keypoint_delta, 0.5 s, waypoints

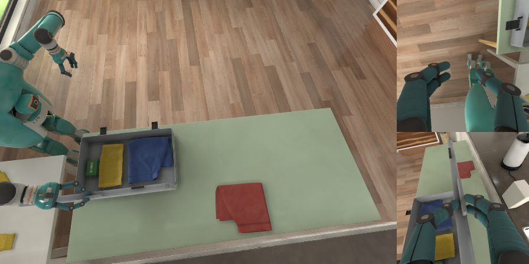R -427 788 89, 79 61 2, -1 5 -100, 9, tips 0 -16 146, 12 10 147, -12 11 147. L -735 906 809, 0 100 1, -8 1 -100, 47, tips 0 33 146, 12 -32 147, -12 -32 147. Base. Camera 1269, 0 91 42, 100 0 0

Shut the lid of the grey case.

R492497561503498487505492505t500515494i500491496m500489495 L500501500500500496501500505t500500500i500500500m500500500 B500500500
